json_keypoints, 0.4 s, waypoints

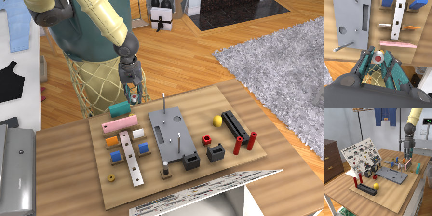R 545 -86 180, 1 -1 -100, -45 -89 1, 28. Base. Camera 1249 -380 894, -59 35 -73, 55 83 -4
{"arm": {"points": [544.8, -85.4, 299.5, 556.4, -64.8, 179.4, 534.4, -108.0, 179.7]}, "base": [0.0, 0.0, 0.000]}

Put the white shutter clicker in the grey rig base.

{"arm": {"points": [635.9, 45.5, 303.5, 642.4, 52.6, 183.4, 629.8, 37.1, 183.5]}, "base": [-0.1, 0.0, -0.001]}
